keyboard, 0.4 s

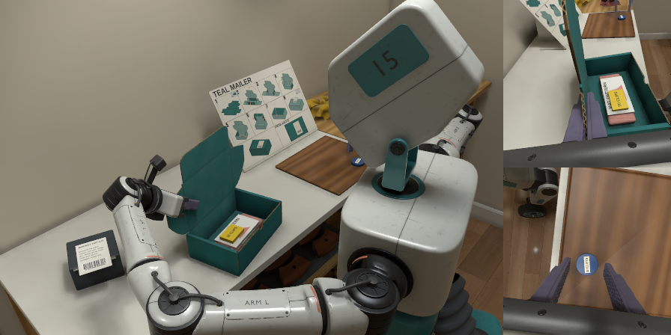R 331 753 1297, -12 98 -13, -71 1 71, 61. L -185 654 895, 39 61 68, 86 0 -50, 3. Base. Camera 1606, -3 52 85, 100 5 0

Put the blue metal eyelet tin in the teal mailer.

R> d1 f28 w2 x6 L> x2
